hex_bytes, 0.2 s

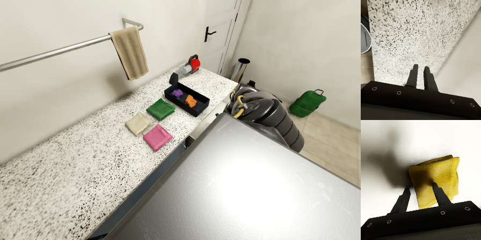R 364 871 578, 14 98 16, 65 -21 73, 56. L -500 390 -21, -23 87 44, -73 -46 51, 16. Base. Head -48 52. Camera 907, 0 79 61, 100 0 0

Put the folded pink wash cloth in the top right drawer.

7FE7FF6DA8118168027D7800800800800800800DB2800800800800800
